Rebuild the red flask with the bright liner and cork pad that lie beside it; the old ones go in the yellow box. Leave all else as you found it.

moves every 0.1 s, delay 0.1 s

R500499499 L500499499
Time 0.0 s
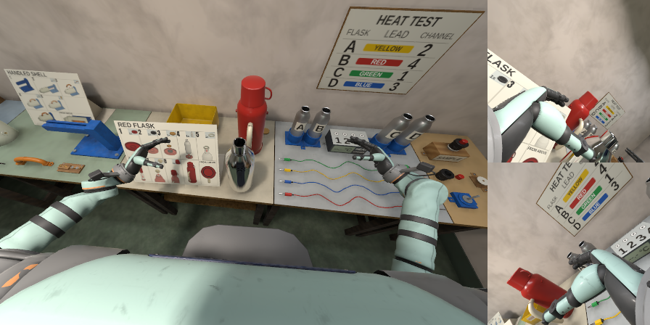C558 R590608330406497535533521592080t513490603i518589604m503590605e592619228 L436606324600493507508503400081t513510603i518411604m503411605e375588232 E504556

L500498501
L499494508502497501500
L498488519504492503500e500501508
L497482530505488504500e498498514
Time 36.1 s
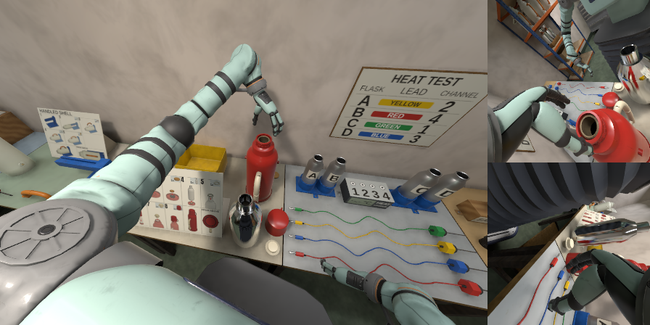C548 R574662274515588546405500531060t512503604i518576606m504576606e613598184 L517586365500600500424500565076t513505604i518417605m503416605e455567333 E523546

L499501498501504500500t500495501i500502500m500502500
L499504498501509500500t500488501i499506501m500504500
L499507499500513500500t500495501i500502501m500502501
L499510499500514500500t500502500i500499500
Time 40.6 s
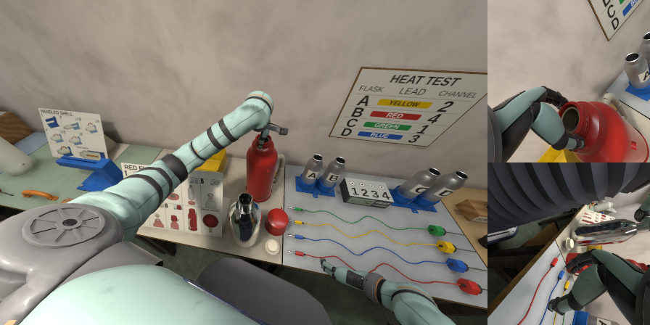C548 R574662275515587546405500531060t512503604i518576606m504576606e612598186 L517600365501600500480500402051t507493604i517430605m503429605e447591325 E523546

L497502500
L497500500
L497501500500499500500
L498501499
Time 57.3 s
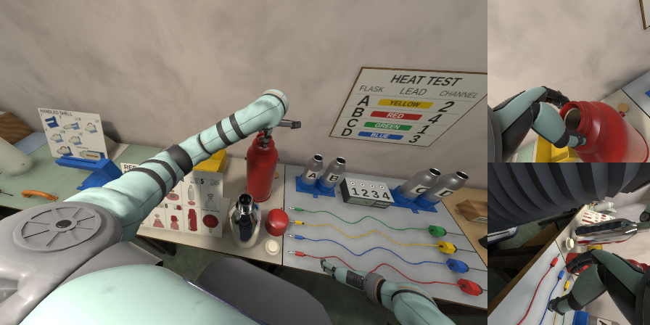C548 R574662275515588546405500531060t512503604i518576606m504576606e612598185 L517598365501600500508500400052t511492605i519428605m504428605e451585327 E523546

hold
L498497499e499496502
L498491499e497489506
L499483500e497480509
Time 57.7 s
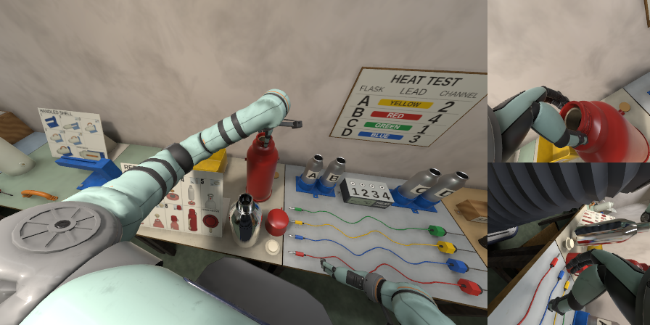C548 R574662274515588546405500531060t512503604i518576606m504576606e613598185 L517597364500600500509500400052t514492605i519428605m503428605e452584327 E523546

L499479499e496475510
R499498498500500500500 L498483498
hold
hold
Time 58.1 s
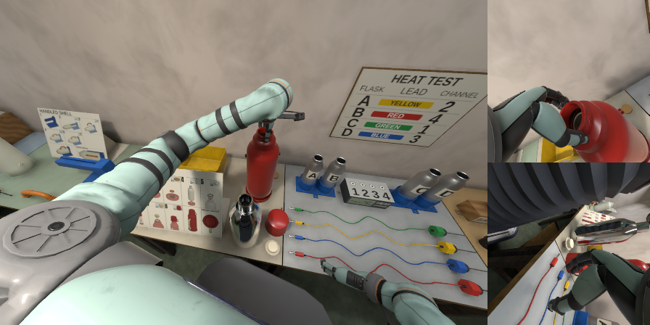C548 R574662274515588546405500531060t512503604i518576606m504576606e613597184 L517591364500600500509500400052t515492605i519428605m503428605e450576331 E523546

hold
hold
hold
L499484499500502500500e497483506
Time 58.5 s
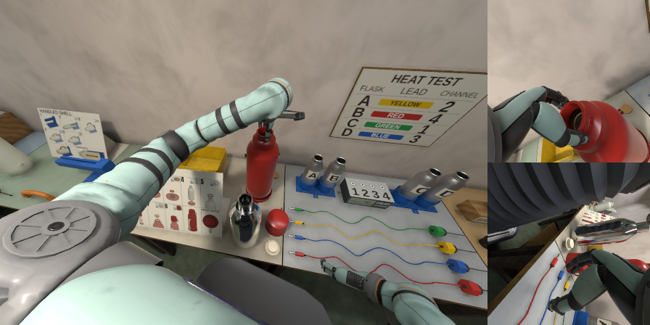C548 R574662274515588546405500531060t512503604i518576606m504576606e613597184 L517591364500600500509500400052t515492605i519428605m503428605e451576331 E523546

L499470499500504500500e493463511
L499461499500505500500e491454510
L498455499500505499500t503452482m501518496e493455507
L498453499500505499500
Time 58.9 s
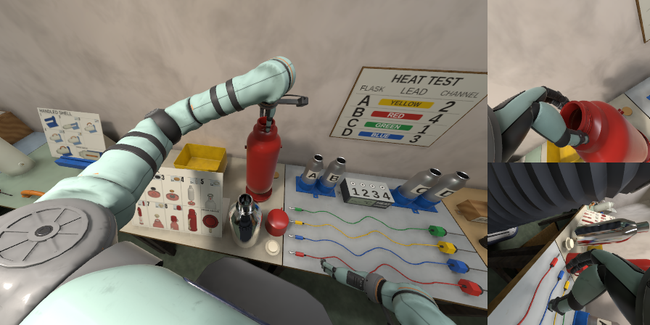C548 R574662274515588546405500531060t512503604i518576606m504576606e613598184 L517578364500600500503500400052t515492605i519428605m503428605e448563334 E523546

L499454499500506500500
L500454499500506500500
L499453499500506500500e502467499
L498453499500506500500e500466497
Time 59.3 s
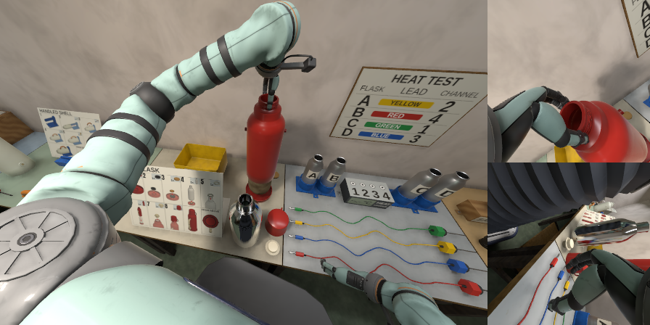C548 R574662274515588546405500531060t512503604i518576606m504576606e613597184 L517558364500600500494500400052t515492605i519428605m503428605e448547335 E523546

Re499499501 L499454498501506500500e504472496
L498453498501505499500e507476496
L498456499500505500500t502452482e505475494
L499453499501506500500e505469492
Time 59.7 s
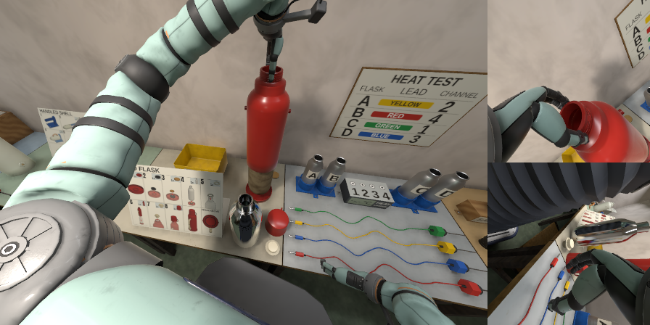C548 R574662274515588546405500531060t512503604i518576606m504576606e613598185 L517541364500600500486500401052t514492605i519428605m503428605e449534334 E523546

L499453499501506500500
L499454499500504500500
L499457498501503500500
L499462498e509475488
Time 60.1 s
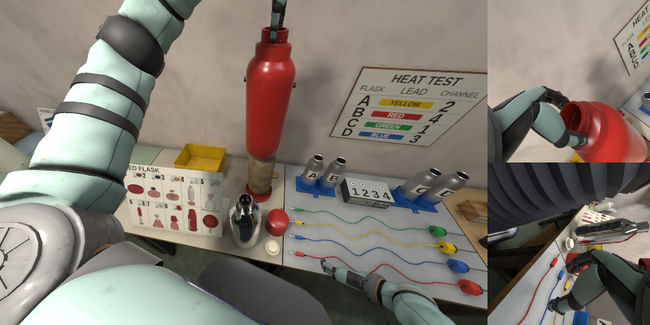C548 R574662274515588546405500531060t512503604i518576606m504576606e613597184 L517519364499600499478499402052t512492605i519428605m503428606e453520329 E523546

L497469499501500499500
L488477501501497499500
R499499500 L478484504501494500500
L465489507500491500500e477490495
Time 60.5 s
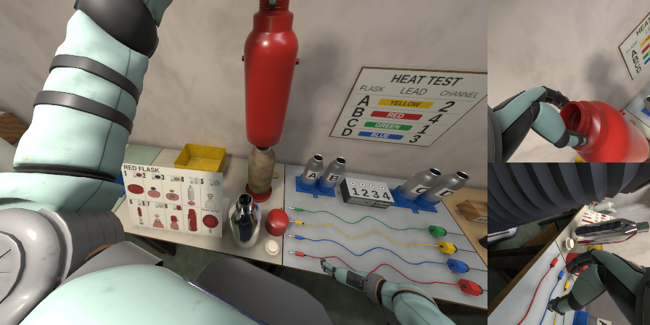C548 R574662274515588546405500531060t512503604i518576606m504576606e612597185 L514507365500600500480500402052t512492605i519428605m503428606e455511325 E523546

L454492509500490500500e469492496
L448495510501489500500
L446498511501489500500
L446500511500489500500
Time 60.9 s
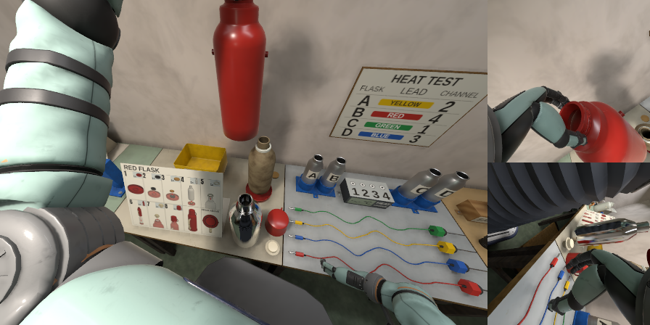C548 R574662274515588546405500531060t512503604i518576606m504576606e613598185 L494505370500600501496501400052t512492605i519428605m503428606e442508323 E523546

L447503511500490500500e466501493
L448505512500490500500
L448507512500491500500
L449510512500491501500t506452482
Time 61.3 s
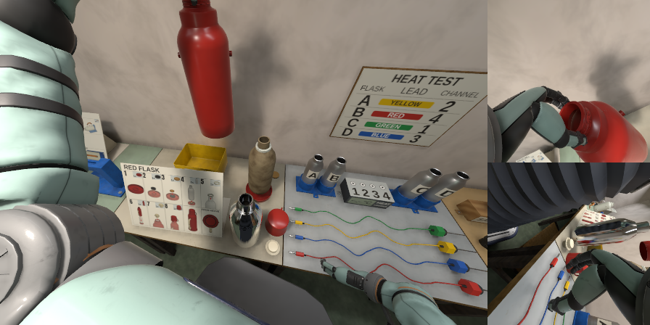C548 R574662274515588546405500531060t512503604i518576606m504576606e613597185 L471507376501600500511500401052t511492605i519428605m503428606e426509320 E523546

L450513512500491501500
L451516511500492500500
L451517511500492500500
L452519511501492500500
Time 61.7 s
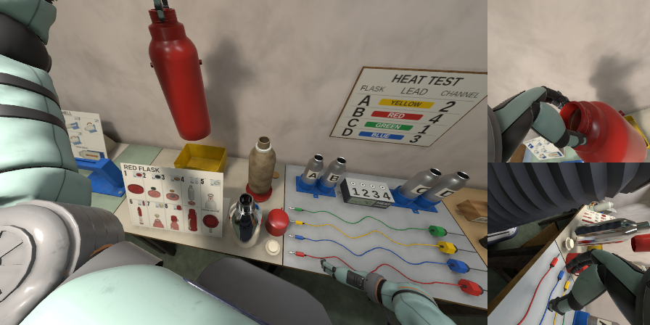C548 R574662274515588546405500531060t512503604i518576606m504576606e613597185 L449515381500600500524500403052t512492605i519428605m503428606e414515317 E523546

L454522511501493501500
L455524511500494501500e480518493
L456525511500494500500e482519494
L457528511500494500500
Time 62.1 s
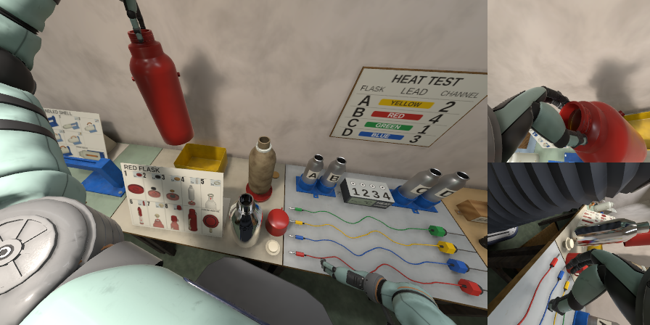C548 R574662274515588546405500531060t512503604i518576606m504576606e613598185 L428526387500600500534500406052t512492605i519428605m503428606e403523314 E523546

L459530510501494500500
L460531509501494500500
L462532508500495501500
L464534508500496501500
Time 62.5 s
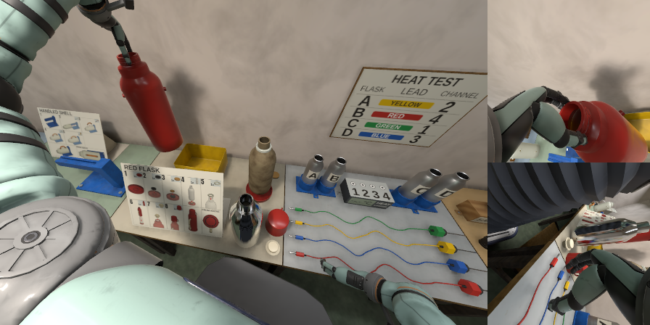C548 R574662274515588546405500531060t512503604i518576606m504576606e613598185 L412539392501600500542500409052t512492605i519428605m503428606e396529309 E523546

L466537508501496500500
L468539508501496500500t507452481m501519495
L471541507501496500500
L474543506501497500500
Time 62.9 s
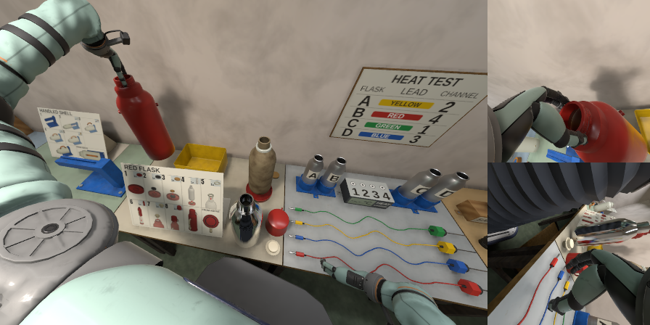C548 R574662274515588546405500531060t512503604i518576606m504576606e613598185 L396557396500600500547500412052t512492605i519428605m504428606e391533306 E523546

L477545505500497500500
L482547503
L486547502501498500500
L491545501
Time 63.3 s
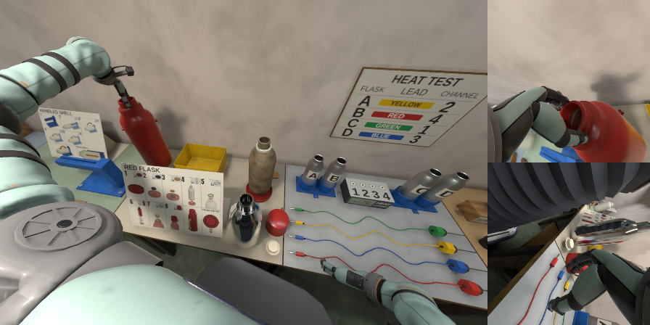C548 R574662274515588546405500531060t512503604i518576606m504576606e613598185 L385578399500600499551499414052t515492605i519428605m504428605e390539305 E523546

L495540500501499500500
L498529499
L500519498
L501512498t503452482i498534491m501518496
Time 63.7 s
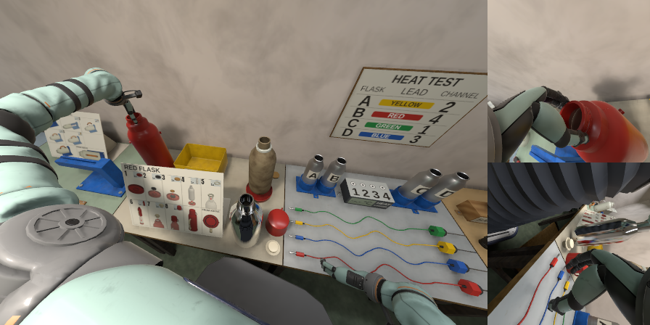C548 R574662274515588546405500531060t512503604i518576606m504576606e613598185 L382598400500600500552500415052t515492605i519428605m504428605e389545306 E523546

L502508498
L501503498
L501499499
hold
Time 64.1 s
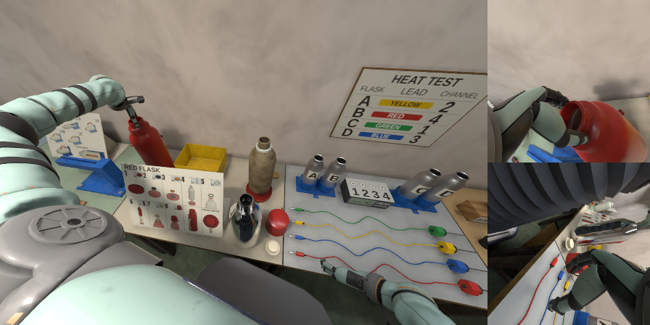C548 R574662274515588546405500531060t512503604i518576606m504576606e613598185 L382602400500600500552500415052t514492605i519428605m504428605e389547306 E523546

hold
Lt502462489i498526495m501514497
Lt500486499i499509500m500505500
L500498499t500501500i500499500m500499500
L500496499i500499500
L501486499t501501500i500498500m500498500
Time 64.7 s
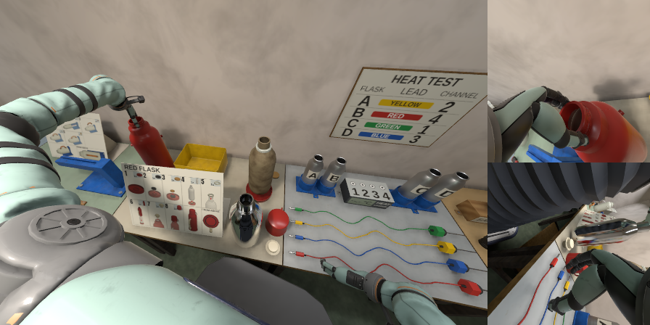C548 R574662274515588546405500531060t512503604i518576606m504576606e613598185 L382602401500600500552500415055t513495605i518427605m504427606e389547307 E523546

L502475498t500501500i500498500m500498500
L508468496499505501500t500504499i500495500m500495500
L516466494498511502500t500510499i500490500m500490500
L530473491498514503500t499511500i500488499m500487500
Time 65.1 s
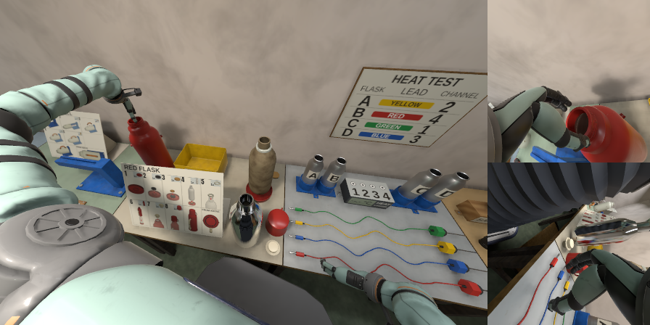C548 R574662274515588546405500531060t512503604i518576606m504576606e613598185 L383595400500600500551500414059t514496604i519424605m504425606e389543305 E523546

L540481488499516504500t499507500i499493499m500492499
L545487487499518504500t499501500i499499500m500498499e498487494
L547491487498518504500i499502500m500502499
L548493487498518504500i500503500m500503500
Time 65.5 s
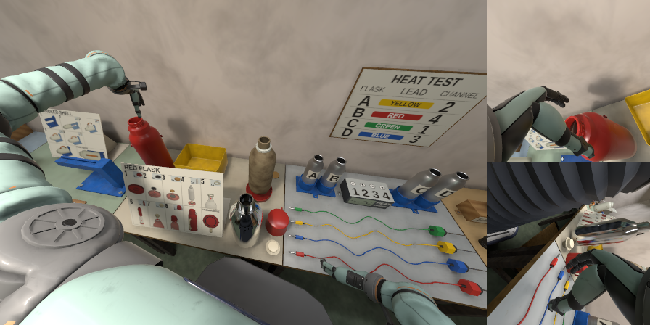C548 R574662274515588546405500531060t512503604i518576606m504576606e613598185 L399585396493600499527501404081t513506604i518413605m504413605e388538303 E523546

L549495486499518503500i500503500
L549497486500518503500
L548498486500518504500
L548499486500518504500
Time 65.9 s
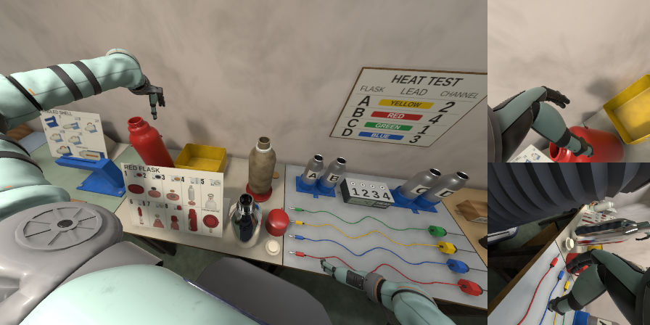C548 R574662274515588546405500531060t512503604i518576606m504576606e613598185 L420583390486599501500501400077t513505604i518416605m504416605e388537303 E523546

L548499486500518504500
L548499486500517504500
L548500486501517503500
L548500486501518503500
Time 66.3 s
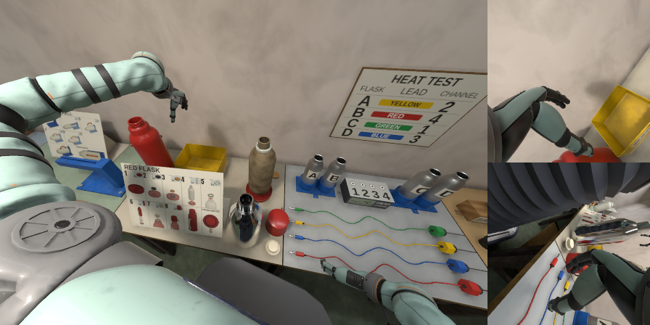C548 R574662274515588546405500531060t512503604i518576606m504576606e613598185 L441583385479598506473500404077t513506604i518417605m504416605e391539308 E523546

L547500485501518503500
L547500485502518503500
L547501485502518503500
L547501486503517503500
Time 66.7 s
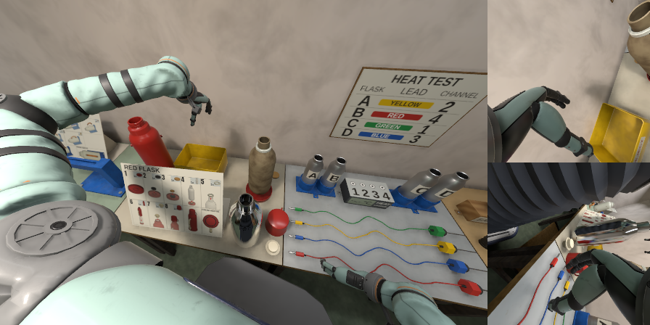C548 R574662274515588546405500531060t512503604i518576606m504576606e613598185 L462584379477596514447500415077t513506604i518417605m504416605e397544315 E523546

L546501486503517503500
L546501485503518503500
L546501485503518502500
L546501486503518502500
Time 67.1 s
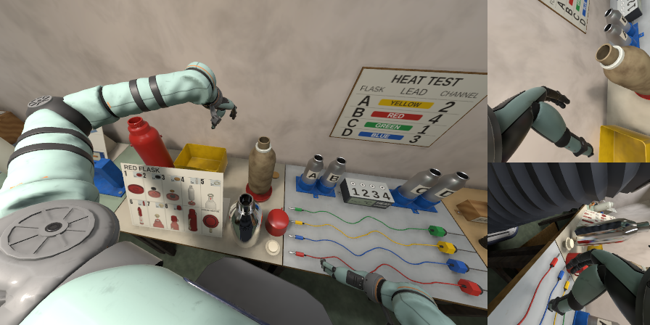C548 R574662274515588546405500531060t512503604i518576606m504576606e613598185 L483585373477594525426500432077t513506604i518417605m504416605e407549323 E523546

L545502486504518502500
L545502486504517502500
L544501486504517501500
L537501488503515501500
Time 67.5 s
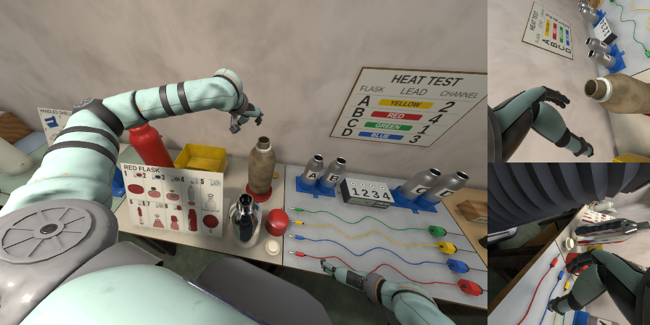C548 R574662274515588546405500531060t512503604i518576606m504576606e613598185 L504586368481592536411499455077t513506604i518417605m504416605e420553330 E523546

L528500491503512500500
L515499494502507500500
L503499497
hold
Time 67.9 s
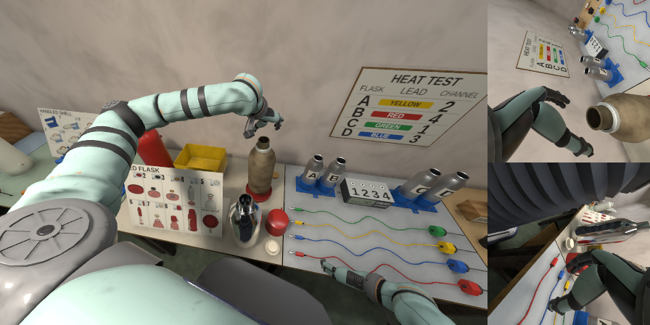C548 R574662274515588546405500531060t512503604i518576606m504576606e612598185 L517587364487590542404499471077t513506604i518417605m504416605e428556332 E523546

L498499499500500499500
hold
L499500500t500496500i500504500m500503500
L499510499t500494500i500506500m500505500
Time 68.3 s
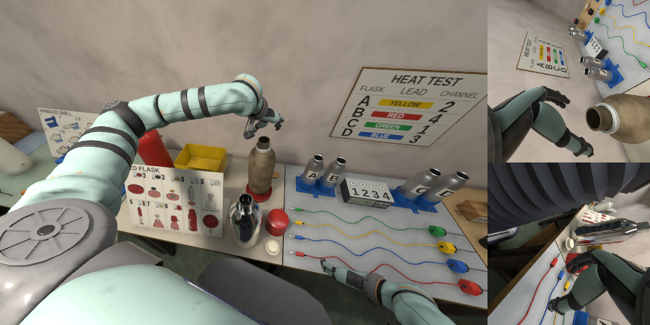C548 R574662274515588546405500531060t512503604i518576606m504576606e613598185 L517587364487590542404500471077t513506604i518417605m504416605e428556332 E523546

L499522498m500505500
L499526498t500488501i500508501m500505500
L499523499t500499500i500501500m500502500
L499517499i500499500
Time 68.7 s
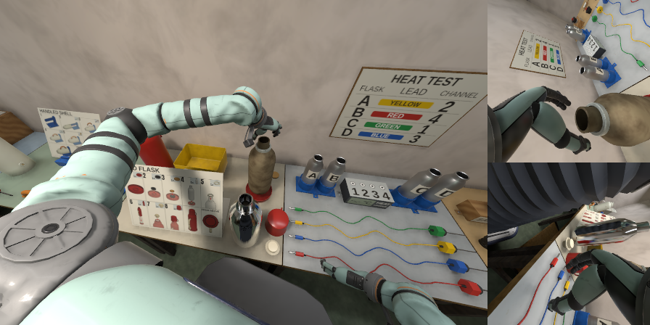C548 R574662274515588546405500531060t512503604i518576606m504576606e613598185 L517595364487590542404500471063t513498605i518424605m504422605e428561332 E523546

L499511499
hold
L499500499
hold
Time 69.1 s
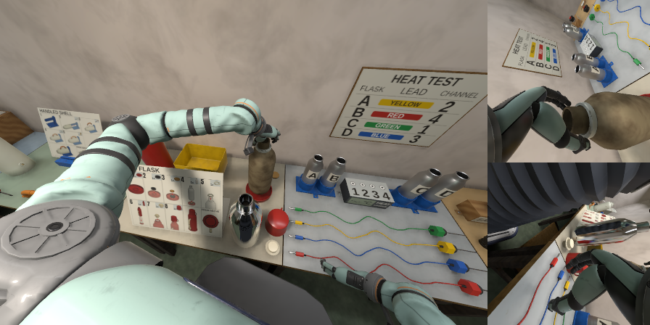C548 R574662274515588546405500531060t512503604i518576606m504576606e613598185 L517601364487590542404500471063t513499604i518423605m504423605e427565331 E523546

hold
Lt500496500i500502500m500503500
Lt500494500i500505500m500505500
Lt500494500m500505500
Lt500494500i500505500m500505500
Lt500495500i500505500m500505500
